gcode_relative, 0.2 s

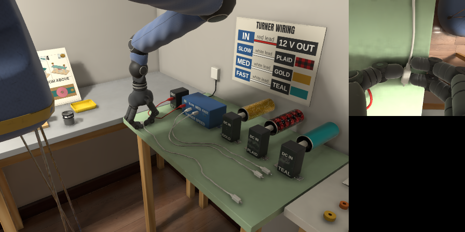R 590 247 1, 0 1 -100, -100 10 0, 10, tips 0 -18 158, 15 15 159, -15 15 160. Base. Camera 54 -701 586, 54 71 -45, 79 -61 -2

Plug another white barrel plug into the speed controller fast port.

G91 G1 X0.0 Y0.0 Z0.0 A0.0 B0.0 C0.0 S5.2
M100 (thumb) 0.0 -0.4 0.6
M100 (index) 0.0 -2.7 0.6
M100 (middle) 0.0 -2.5 0.6
